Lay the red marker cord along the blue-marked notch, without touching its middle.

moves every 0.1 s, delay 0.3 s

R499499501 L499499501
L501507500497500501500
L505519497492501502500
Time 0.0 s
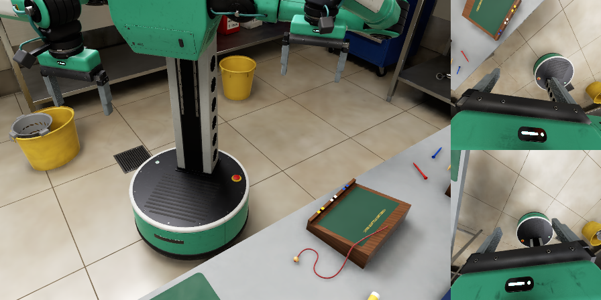C540 R424608415500600500403500526110e349564472 L548603438500600501404500527110e606587498

L509531495488502504500
R500499502 L511539493485503505500e498554531
L511545490483503505500e496553540
L511545489482502505500e492549545
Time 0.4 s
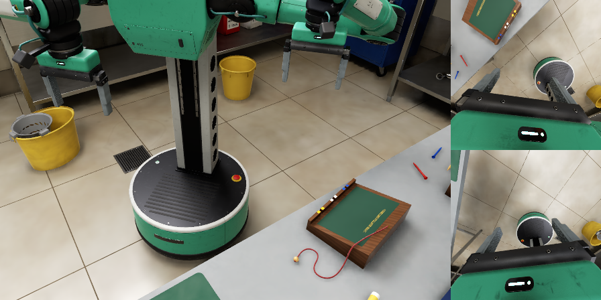C540 R424608415500600500403500526110e349564472 L550610437497600491404499528110e607598503

L510543486482502505500e488546543
L508541481482502506460e485542538
L504539473484502505460e487531524
L500534465488502504460
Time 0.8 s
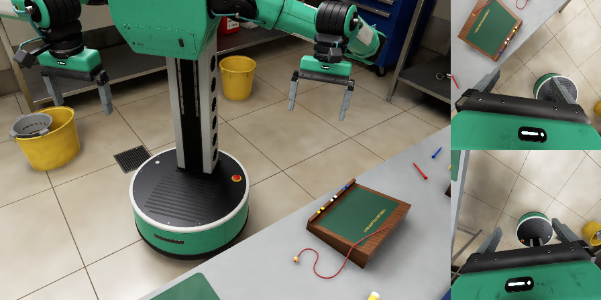C540 R424608415500600500403500526110e349564472 L555630432488594467405499532110e603620521

L494526458494501502460
L489518454501499499464
L487510457505499498500
L488503462506499498500
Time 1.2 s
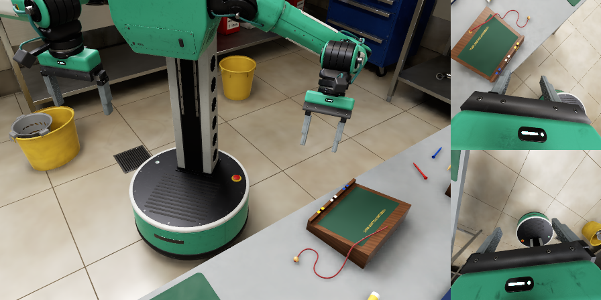C540 R424608415500600500403500526110e349564472 L555645417482586453406499535044e600627524

L488498468505499498500
L490497474504498498500e504445460
L494497481503498499500e499463470
L498497486503499499500e495493479
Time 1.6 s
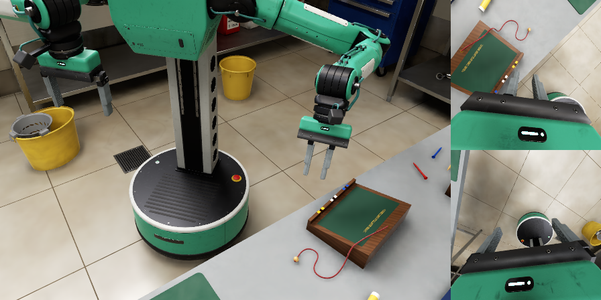C540 R424608415500600500403500526110e349564472 L550649401485590460406500534028e605607503

L499496488502499499500
L497497488502499500500
L495498488502499500500e484535482
L495498488502499499500e482534481
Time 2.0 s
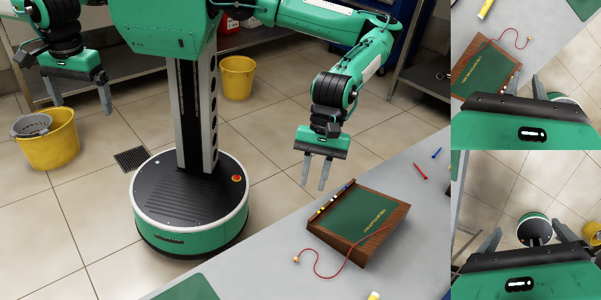C540 R424608415500600500403500526110e349564472 L548649393488592463405500532028e603601493

L493500483503499499500e475537474
L489503469505499498500e463539459
L485508458507499497500e454533448
L483514456507498497500
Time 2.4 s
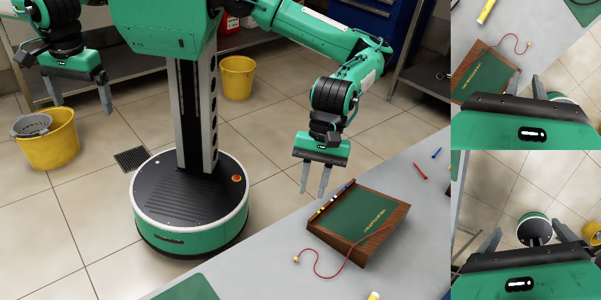C540 R424608415500600500403500526110e349564472 L546649387489594467405499531028e596615485

L486519465507498497500
L491521478505499498500
L496518489503499498500
L500509497
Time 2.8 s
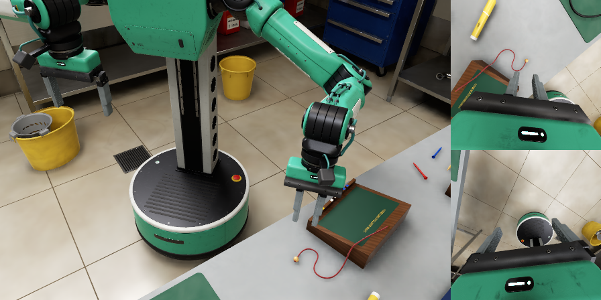C540 R424608414500600500403500526110e349564472 L539655370493597477404500530028e578625466

L500502500
hold
hold
hold
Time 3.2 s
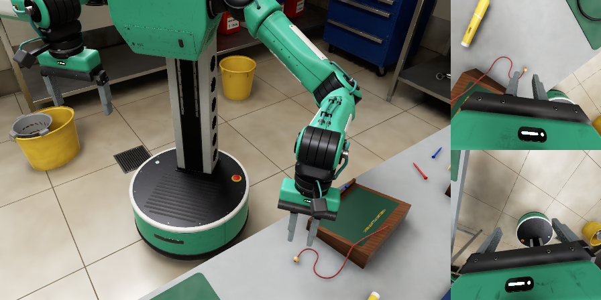C540 R424608415500600500403500526110e349564472 L538660366494598480404500529028e574627463

hold
L500497502
hold
L500497502
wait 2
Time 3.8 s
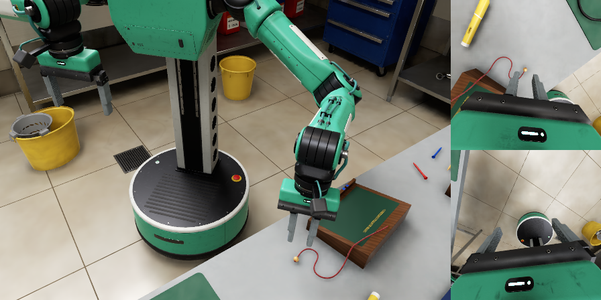C540 R424608415500600500403500526110e349564472 L538660366494598480404501529028e574627463

L499510500
L499522499500500501500
L499530498
L499529497
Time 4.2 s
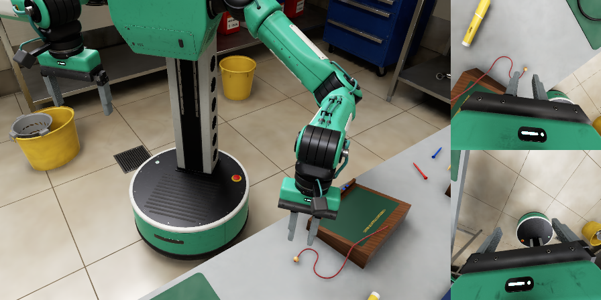C540 R424608415500600500403500526110e349564472 L538661366494598480404501529028e574627463

L498523497
L498515498
L499507500500500500500
hold
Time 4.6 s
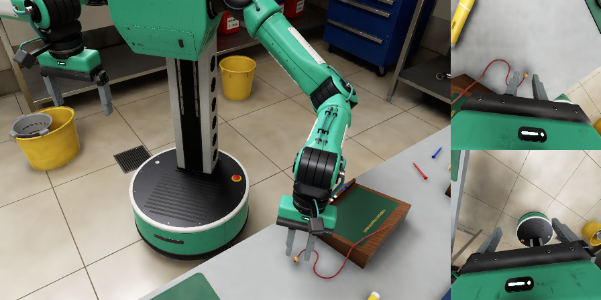C540 R424608415500600500403500526110e349564472 L538674365494598480404500529028e571631464

hold
L500498501500500500472
hold
hold
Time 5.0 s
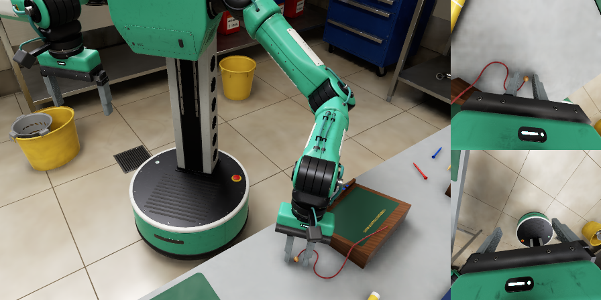C540 R424608415500600500403500526110e349564472 L538676365493598480404499529028e571632464

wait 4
L499499501
L498498501
hold
hold
hold
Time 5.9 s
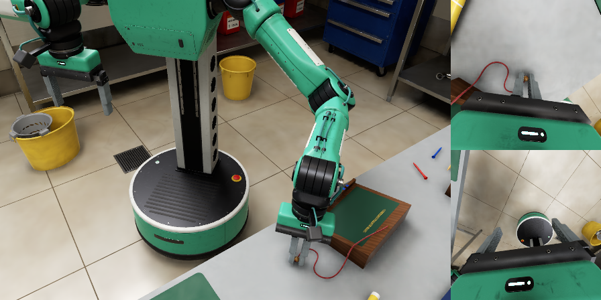C540 R424608415500600500403500526110e349564472 L538676365493598481404499529010e571632464

L499484502499498500500
L498468504498496500500
L495453507498495499500
L491447509498494500500
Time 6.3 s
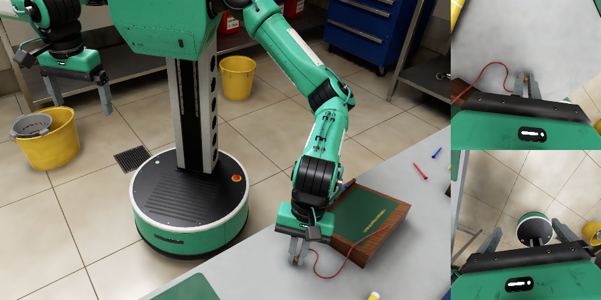C540 R424608415500600500403500526110e349564472 L538674365493598480404499528010e571632464

L488445511498493500500
L487447513499493500500
L486448516499493500500
L486447520498493500500e501485492
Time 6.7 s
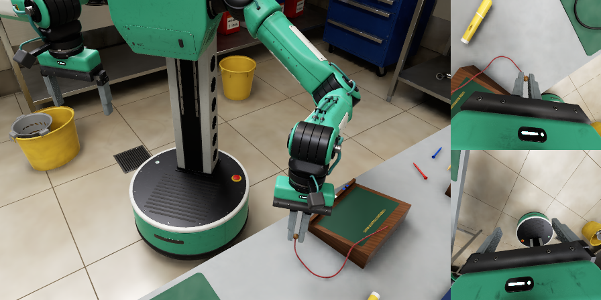C540 R424608415500600500403500526110e349564472 L534653368496597476402501519010e573626462

L488452528498493500500e513476499
L492458536498493500500e524467507
L497470545498494500500e532466518
L501480552499494500500e533473526
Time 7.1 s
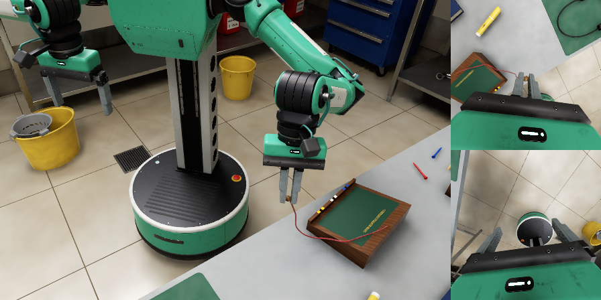C540 R424608415500600500403500526110e349564472 L529631376499596473400501509010e576619460

L504489556499493501500e532478532
L508495556499493501500
L514499555499493500500
L518500553499494500500
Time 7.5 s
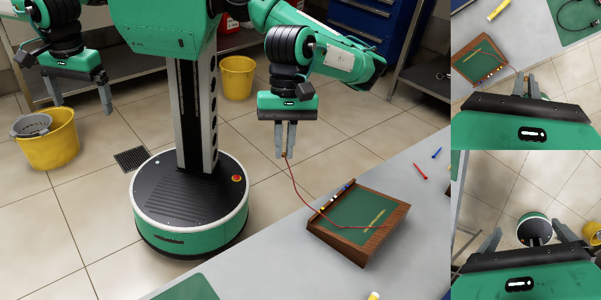C540 R424608415500600500403500526110e349564472 L529622396502595469400501498010e590607471

L519501547499494500500
L521502542499495500500e521416559
L525503540499495501500e510417563
L531504540498494501500e501427567
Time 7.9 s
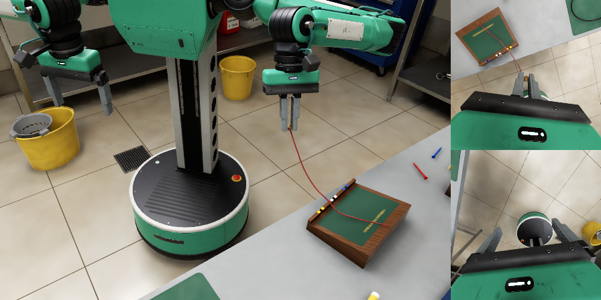C540 R424608415500600500403500526110e349564472 L537622417505594467401502488010e605585493

L537505542498493501500
L538506542499493500500
L535505537499493500500
R499499501 L528504530499495500500
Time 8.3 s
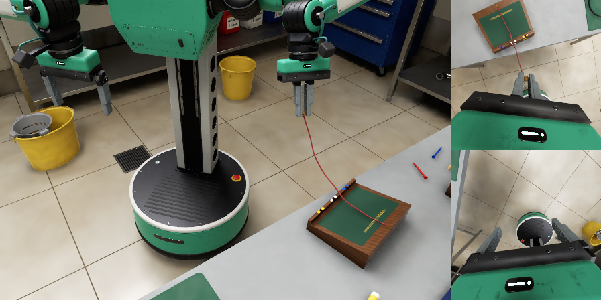C540 R423608415500600500404500526110e349564472 L550624433508593465402500480010e606553521

L520502521499497500500
L509501511
hold
hold
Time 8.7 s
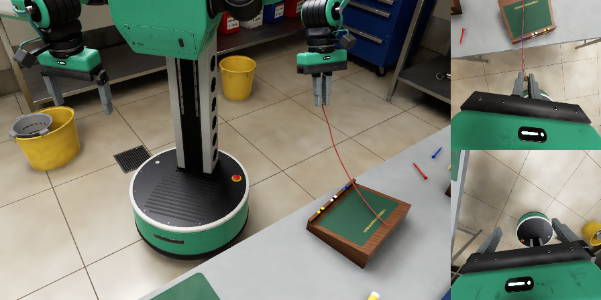C540 R424608415500600500403500526110e349564472 L562626446510593464404500472010e600541542

hold
hold
hold
hold
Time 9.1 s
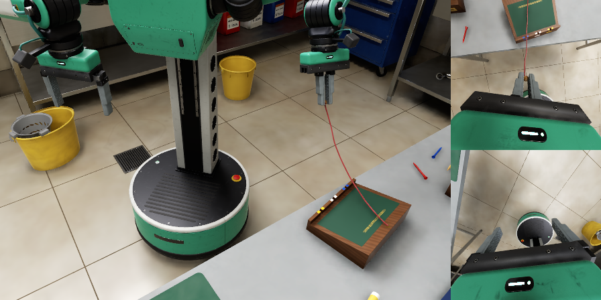C540 R424608415500600500403500526110e349564472 L563626447510593464404500472010e600541543

hold
hold
hold
hold
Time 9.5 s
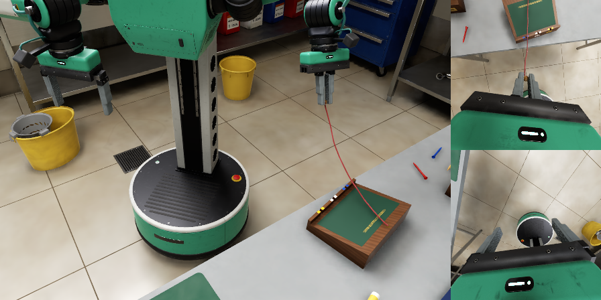C540 R424608415500600500403500526110e349564472 L563626447510593464404500472010e600541543

hold
hold
hold
L498511507503500501500
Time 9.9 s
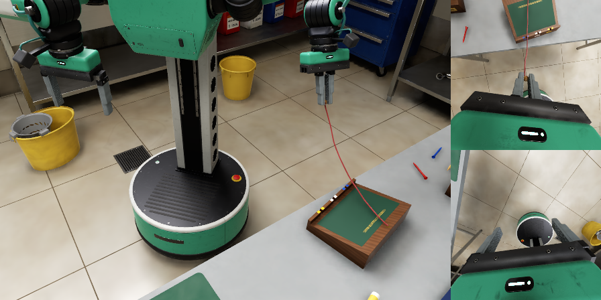C540 R424608415500600500403500526110e349564472 L563626447510593464404500472010e600541543

L496524514505500501500
L494536518507500502500
L493542519509500502500
L494546517510500503500
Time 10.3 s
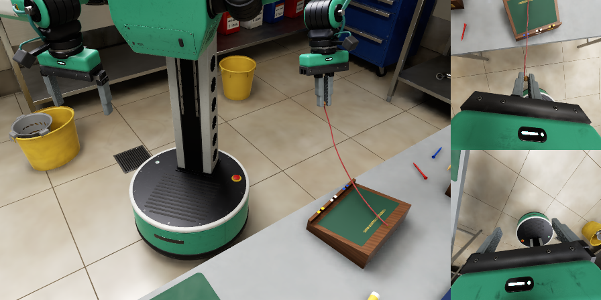C540 R424608415500600500403500526110e349564472 L562631450509594467404500472010e600541541

L495547512509500503500e510522468
L491545504507499502500e512530464
L485544497e512538459
L479539488497497498500
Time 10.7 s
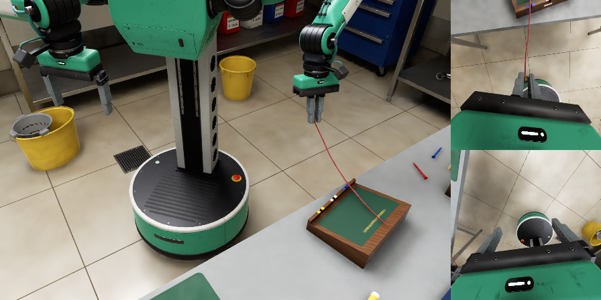C540 R424608415500600500403500526110e349564472 L560650456505598480404500472010e604546530

L474534482491496495500
L472531479487495494500
L473531477486495494500
L483535478487495495500
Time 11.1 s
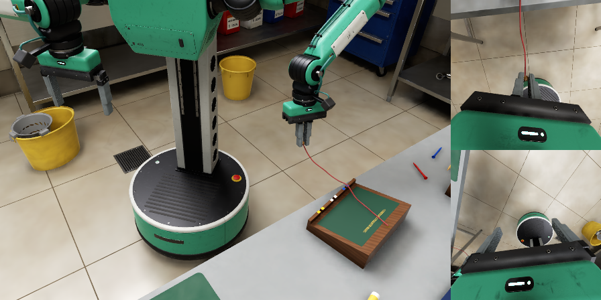C540 R424608415500600500403500526110e349564472 L552668452509597479405502469010e608564513

L493539480487495495500
L505541482487495494500
L513541484487495494500
L520539483487495494500
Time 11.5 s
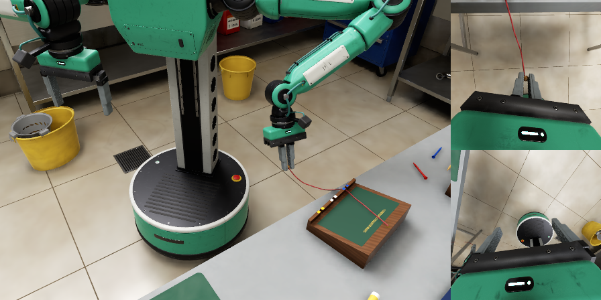C540 R424608415500600500403500526110e349564472 L544684442518591462408503462010e606585497

L524536480487495494500
L528532477487495494500
L531527475487495495500
L532521473488495495500
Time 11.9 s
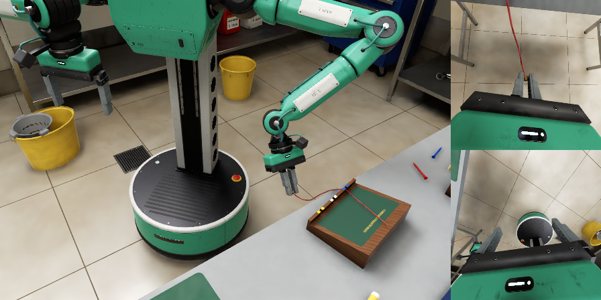C540 R424608415500600500403500526110e349564472 L552701434529580448411503455010e603599491

L532517473489496494500
L527512477490496495500
L520507483493497497500
L511502491496498498500
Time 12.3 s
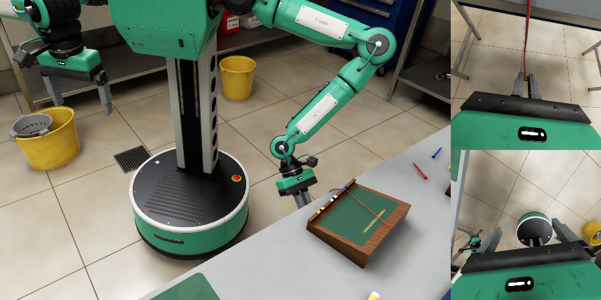C540 R424608415500600500403500526110e349564472 L565712423538567437414501449010e600607489

hold
hold
hold
hold
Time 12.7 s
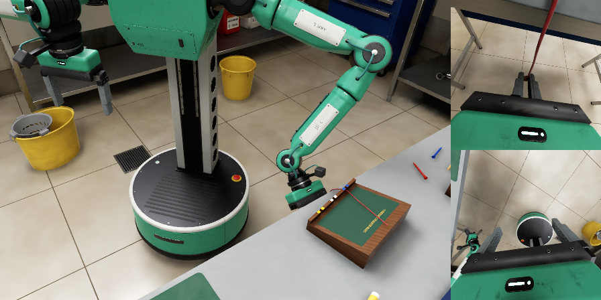C540 R424608415500600500403500526110e349564472 L570714418542562433416500446010e599611489

hold
L500499501500500500526
hold
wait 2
L497497505e499498497
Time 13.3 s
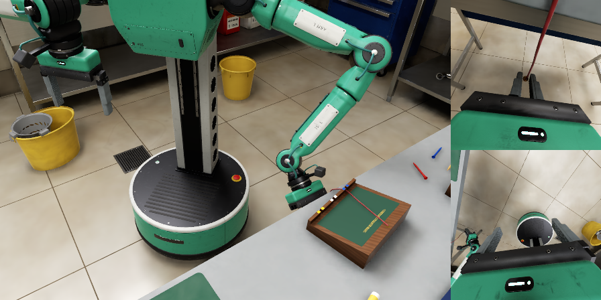C540 R424608415500600500403500526110e349564472 L570714418542562434416500446036e599610489

L491494514
L484490525
L478485535
L476478539
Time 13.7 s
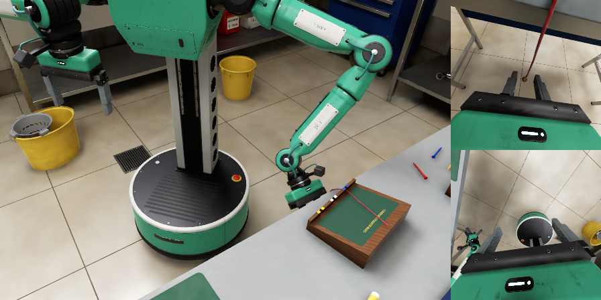C540 R424608415500600500403500526110e349564472 L569713421542562433416500446036e599609488

L475472541
L478472537
L481476530
L488483519
